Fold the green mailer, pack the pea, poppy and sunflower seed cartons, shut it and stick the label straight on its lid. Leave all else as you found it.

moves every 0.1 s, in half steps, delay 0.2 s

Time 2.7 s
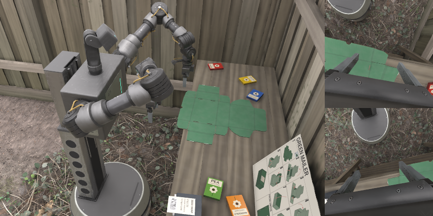C540 R490746530500600500521500598110e496657471 L539762628500600500521500598110e496663662

hold
R500496500 L500496500
R500488500e500488500 L500488500e500488500
R500476500e500476500 L500474500e500474500
R499462498e500462500 L499462498e502462499
R499452498e499454498 L499452498e500454500
R499442498e496446498 L499442498e497448500
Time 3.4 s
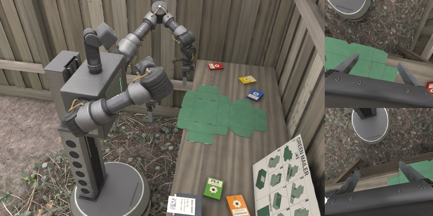C540 R490743530500600500521500598110e496654471 L539759629500600500521500598110e495661662

R500444500e497448500 L500442500e497448500
R500450500e498452501 L500450500e500452500
R500454500e500454500 L500456500e500454500
R500456500e500454500 L500456500e500456500
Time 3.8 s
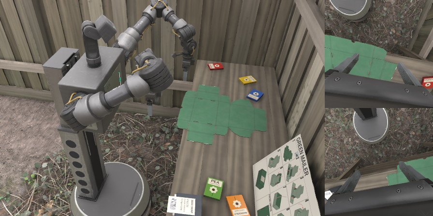C540 R490733530500600500521500598110e495644471 L539749628500600500521500598110e495651662

R500458500e501456502 L500456500e500456500
R500456500e501456502 L500454500e500454500
R498454501e500456500 L500454500e500454500
R500456500e500456500 L500456500e500456500
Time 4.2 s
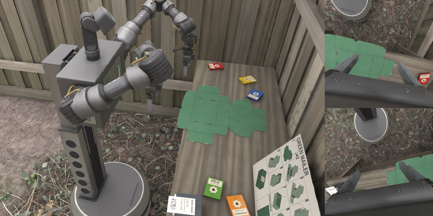C540 R490724530500600500521500598110e495635471 L539740628500600500521500598110e495642662

R499458498e500456500 L499458498e500458500
R499458498e500458500 L499458498e500458500
R500458500e500458500 L499458498e500458500
R500456500e500458500 L500456500e500458500
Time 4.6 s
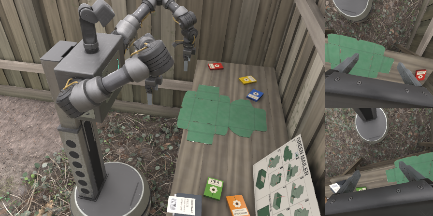C540 R489714530500600500521500598110e495624471 L539730628500600500521500598110e495632662

R500456500e500456500 L500456500e500456500
R500456500e500456500 L500456500e500456500
R500460500e503458500 L500460500e503458500
R499468498e507464502 L500468500e506462501
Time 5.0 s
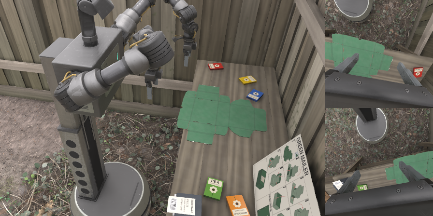C540 R490707530500600500521500598110e495618471 L539723628500600500521500598110e495625662

R499480498e504478502 L500480500e506476501
Le500490503
R500500500
hold
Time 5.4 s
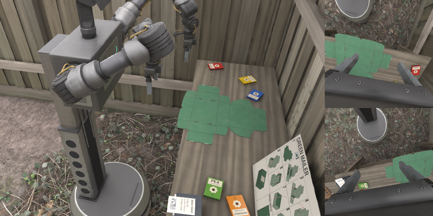C540 R489700530500600500521500598110e496611471 L539716629500600500521500598110e496618662

hold
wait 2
L498500501
L496500508
L495500516499502498500
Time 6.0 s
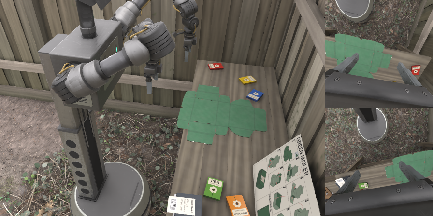C540 R489700530500600500521500598110e496611471 L539716628500600500521500598110e496618662

L492500523498504497500e478500517
L489502528496506498500e472504523
L485502534496506498500e468508527
L484506535495508496500e461518534
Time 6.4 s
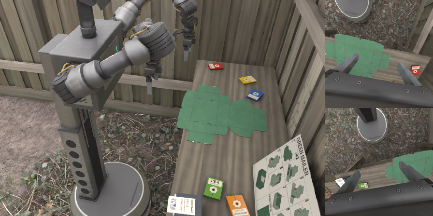C540 R490700530500600500521500598110e496611471 L538716632501600499523501597110e492619666

L480512537495510496500e457526540
L476516535492512496500e454530539
L472522533490514497500e451534542
L469528526489518496500e451544542
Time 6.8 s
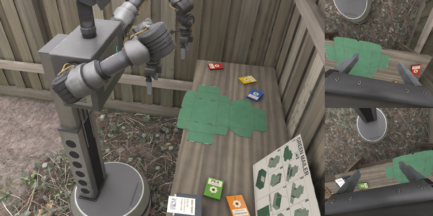C540 R490700530500600500521500598110e496611471 L534718639503600495529504596110e484623673

L468536517486522495500e453554540
L468544507484524495500
L468552494484528495500
L470556477482534493500e469580528
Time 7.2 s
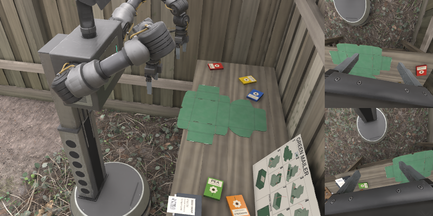C540 R489700530500600500521500598110e496611471 L529723643505599487540510591110e476630679

L474560459480538493500e478588521
L478562441477544490500e486596515
L482560423478548487500e499600508
L486556405475554484500e512604499
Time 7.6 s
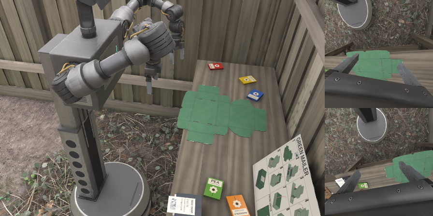C540 R489700530500600500521500598110e496611471 L523736638504596471562520576110e469651686

L490554390475558484500e523604488
L496546378476562478500e542594476
L500534367476566475500e556586465
L498524361478570474500e565580456
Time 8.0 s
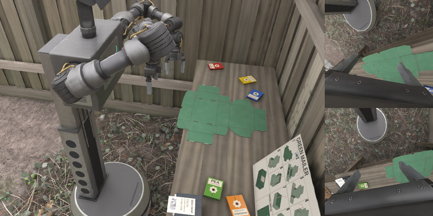C540 R489700530500600500521500598110e496611471 L520746622501590457584522549110e471666685

L499516358480574470500e578568447
L501508364485574466500e583552440
L506502378488570464500e586534435
L511498392494566462500e587518432
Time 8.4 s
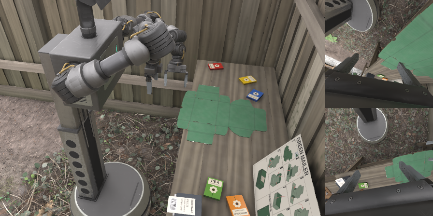C540 R489700530500600500521500598110e496611471 L520752596493583445600509501110e483682677

L515498406498564461500e587500432
L519494418503562460500e584484432
L523492430506558461500e580472433
L524488439507558460500e576462431
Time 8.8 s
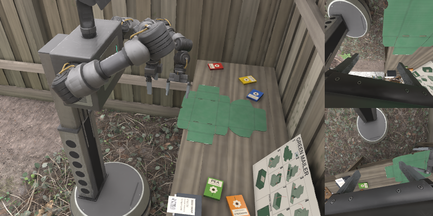C540 R490700530500600500521500598110e496611471 L523752571488583446585481451110e505686661

L526488451511556462500e570454433
L527486460514554462500e564446432
L529486468515550464500e555444436
L530484477516548465500e547440440
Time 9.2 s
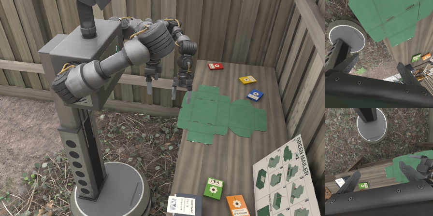C540 R490700530500600500521500598110e496611471 L527750561490588454557467425110e516680650

L532482486518546467500e541436442
L534482492519542468500e535434446
L532482496517536470500e526438455
L532480499515532474500e522442459
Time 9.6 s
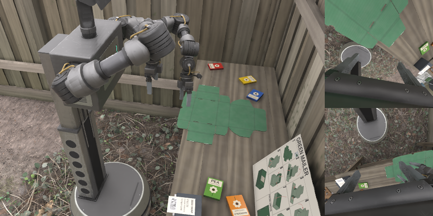C540 R490700530500600500521500598110e496611471 L533747556499594466520467408110e526668638

L530480503516528478500e516450461
L528482504516524481500e512458466
L524488505512520483500e508466477
L520486503509516488500e506470478
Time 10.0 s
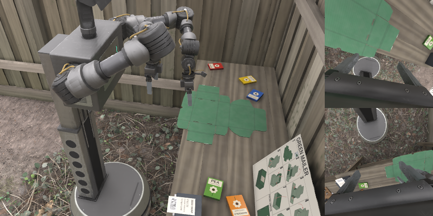C540 R490700530500600500521500598110e496611471 L539743556510597476493477403110e530657630

L514488502506510491500e504478485
L507496502505506494500e503490490
hold
hold
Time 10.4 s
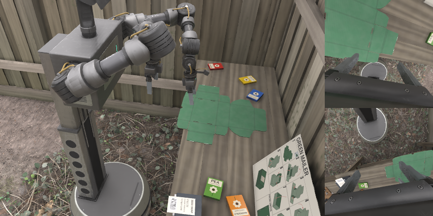C540 R490700530500600500521500598110e496611471 L543741556516597481480485403110e531651626

hold
hold
L500498500 B500500503
B500500509
B500500517
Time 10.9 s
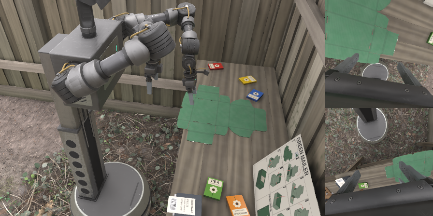C540 R490700530500600500521500598110e496611471 L544741557518597482478486403110e531651625

B500500525
L500500503 B500500534
B500500541
R500500503 B500500548
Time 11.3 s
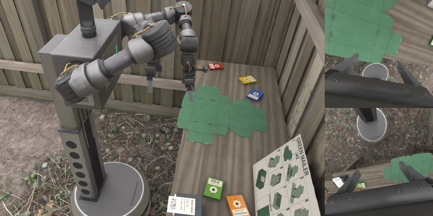C540 R490700534500600500516500599110e499611475 L543741564519597483484486402110e528650630

L498500501 B500500555
B500500561
B500500567
B500500571
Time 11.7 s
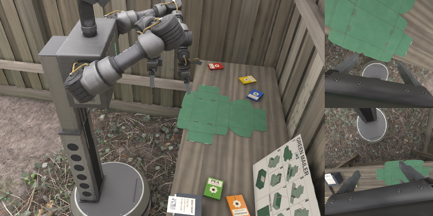C540 R489700545500600500502500600110e506611487 L537741582521597486498486401110e514650645

R498498501 L498500501 B500500575
L498500501 B500500579
B500500583
B500500585
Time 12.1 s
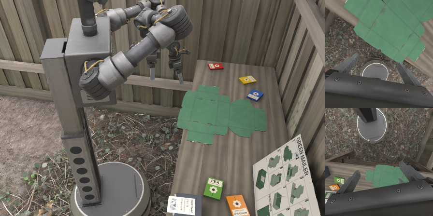C540 R486700561500600500481500598110e514611507 L525741608523597491518486403110e490651664

B500500587
B500500589
B500500589
B500500588
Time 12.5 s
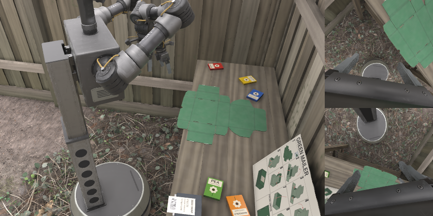C540 R477700579500600500458500591110e518611533 L504741633525597496541486410110e457651679

B500500586
R499500498 L499498498 B500500586
B500500583
B500500579
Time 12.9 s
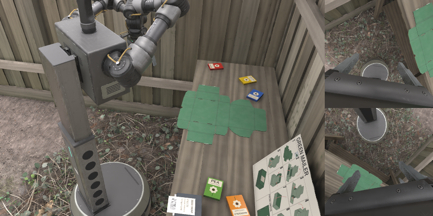C540 R464700594500600500437500577110e515611560 L477741654525597503562486423110e420651686

B500500576
L502500499 B500500571
B500500564
B500500560
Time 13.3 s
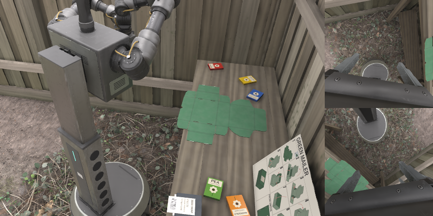C540 R448700606500600500419500559110e504611588 L445741666524597509579486441110e377651683

B500500553
R502500499 B500500546
L502498499 B500500539
B500500532
